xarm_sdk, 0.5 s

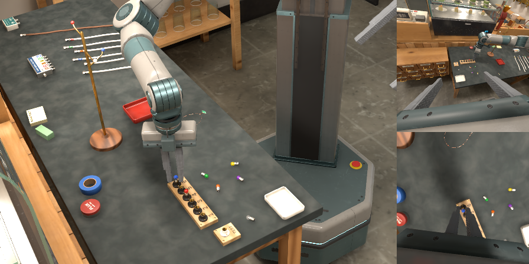R 688 -249 847, 0 0 -100, -23 97 0, 18. L 624 215 1206, 28 -68 -68, -77 -58 26, 128. Camera 1711 186 1898, -73 -26 -64, -27 96 -8
right.set_servo_cartesian([688.2, -248.9, 847.0, -179.8, 0.0, -166.6])
right.set_gripper_position(117)
left.set_servo_cartesian([624.2, 214.7, 1206.4, 159.2, -43.2, -38.3])
left.set_gripper_position(850)

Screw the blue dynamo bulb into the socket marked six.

right.set_servo_cartesian([688.0, -249.2, 847.3, -179.4, 0.3, -95.8])
left.set_servo_cartesian([624.1, 214.9, 1206.4, 159.2, -43.3, -38.3])
